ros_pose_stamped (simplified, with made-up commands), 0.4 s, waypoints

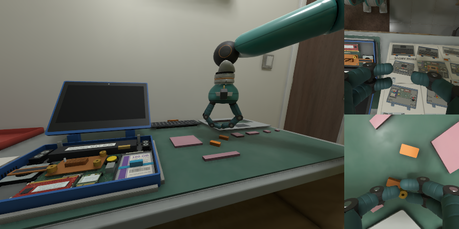R 511 -279 47, 0 0 -100, 56 83 0, 3, tips 0 -11 129, 12 6 129, -12 13 131. L 371 342 248, 0 1 -100, 1 100 1, 24, tips 0 22 129, 12 -20 131, -12 -20 130. Base. Camera 188 -24 164, 95 -25 -18, -25 -97 0
right_pose: {position: {x: 0.5112, y: -0.2790, z: 0.0465}, orientation: {x: -0.292, y: -0.956, z: 0.002, w: 0.000}}
right_gripper: {position: 0.0034}
right_thumb: {thumb_x: 0.0000, thumb_y: -0.0111, thumb_z: 0.1292}
right_index: {index_x: 0.0115, index_y: 0.0061, index_z: 0.1294}
right_middle: {middle_x: -0.0115, middle_y: 0.0126, middle_z: 0.1307}
left_pose: {position: {x: 0.3709, y: 0.3419, z: 0.2483}, orientation: {x: -0.003, y: -1.000, z: -0.005, w: 0.001}}
left_gripper: {position: 0.0245}
left_thumb: {thumb_x: 0.0000, thumb_y: 0.0215, thumb_z: 0.1293}
left_index: {index_x: 0.0115, index_y: -0.0197, index_z: 0.1307}
left_middle: {middle_x: -0.0115, middle_y: -0.0204, middle_z: 0.1305}
base: {forward: 0.0000, left: 0.0000, turn_left: 0.000}

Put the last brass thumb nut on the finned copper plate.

right_pose: {position: {x: 0.5002, y: -0.1937, z: 0.0464}, orientation: {x: 0.015, y: -1.000, z: -0.004, w: 0.004}}
right_gripper: {position: 0.0000}
right_thumb: {thumb_x: 0.0000, thumb_y: -0.0086, thumb_z: 0.1279}
right_index: {index_x: 0.0115, index_y: 0.0066, index_z: 0.1294}
right_middle: {middle_x: -0.0115, middle_y: 0.0095, middle_z: 0.1288}
left_pose: {position: {x: 0.3706, y: 0.3420, z: 0.2483}, orientation: {x: -0.003, y: -1.000, z: -0.005, w: 0.000}}
left_gripper: {position: 0.0243}
left_thumb: {thumb_x: 0.0000, thumb_y: 0.0221, thumb_z: 0.1293}
left_index: {index_x: 0.0115, index_y: -0.0196, index_z: 0.1308}
left_middle: {middle_x: -0.0115, middle_y: -0.0203, middle_z: 0.1305}
base: {forward: 0.0000, left: 0.0002, turn_left: 0.000}
